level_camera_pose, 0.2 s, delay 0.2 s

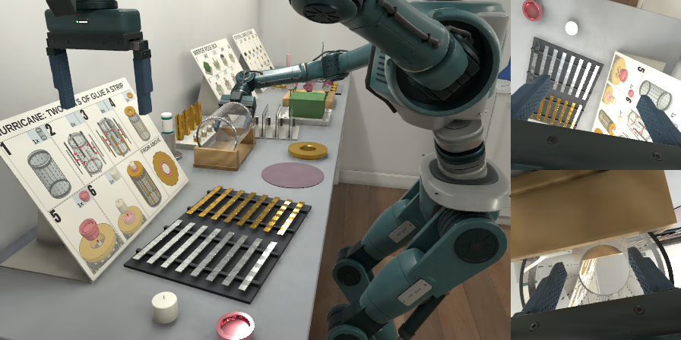R -75 385 1216, -20 50 -84, 97 0 -23, 78. L -208 143 565, 0 100 -1, -97 0 25, 110. Base. Camera 459, 0 40 92, 100 0 0
R481596554480550416597500477078 L448536391500600499403500525110 B500500500

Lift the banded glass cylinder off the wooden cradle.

R481589552479551416597501477110
